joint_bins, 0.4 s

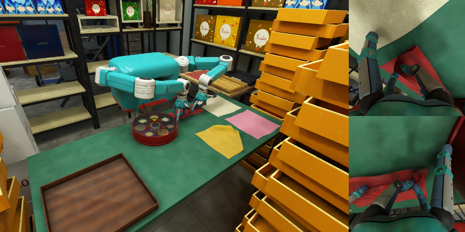R joints 103 9 -84 96 -87 78 71, 303 93 23, 0 -1 -100, -81 -59 0, 0, tips 0 11 116, 83 0 119, 0 23 121, -79 0 121. L joints 70 79 -71 141 -87 82 87, 279 273 22, -15 0 -99, 97 17 -15, 0, tips 0 -11 117, 76 0 122, 0 -24 121, -75 0 122. Torso joints 321. Base. Camera 1097 -560 648, -68 52 -52, 59 81 4

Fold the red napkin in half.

128 128 128 127 128 128 128 54 128 105 143 128 128 128 128 164 145 128 128 128 128 128 128 128 128 128 128 0 128 128 128 128 128 128 128 128 128 128 128 128 128 128 128 128
